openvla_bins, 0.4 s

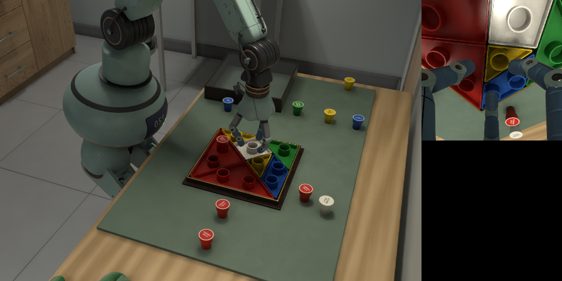R 114 3 1265, 0 81 59, 100 1 -1, 46, tips 0 -31 147, 27 15 147, -27 15 147. Base. Camera 857, 0 -81 -59

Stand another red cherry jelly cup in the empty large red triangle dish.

186 166 86 129 154 146 83 128 128 128 128 128 128 128 128 128 128 128 128
